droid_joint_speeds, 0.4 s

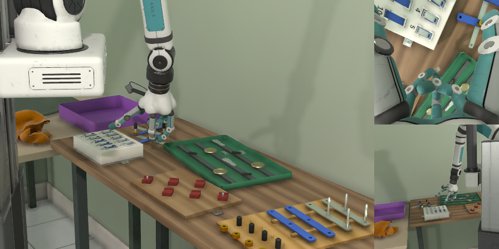R joints -56 52 112 68 12 -11, 296 439 80, -6 26 -96, 100 2 -6, 95, tips 0 -126 122, 109 -35 132, -12 -17 94, -12 16 148, -13 -4 146. Torso joints 866. Camera 193 -1296 634, 11 95 -29, 99 -11 1

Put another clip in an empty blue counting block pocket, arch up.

[-0.56, -0.05, 0.08, 1.19, -0.47, 0.51, 0.41, 0.000, 0.000, 0.000, 0.000, 0.000, 0.000, 0.000, 0.000, 0.000, 0.000, 0.000, 0.000, 0.000, 0.000, 0.000, 0.000]
